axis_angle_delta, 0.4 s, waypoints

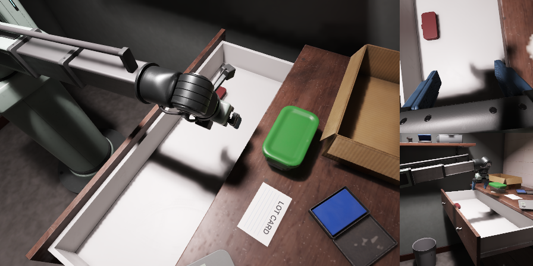R 864 234 218, -6 46 -89, 99 14 0, 94. Camera 1095 -81 757, -38 38 -84, 79 60 -9

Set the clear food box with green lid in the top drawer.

position: 12.0 -8.4 4.7; rotation: 0.98 0.15 0.13 15.6
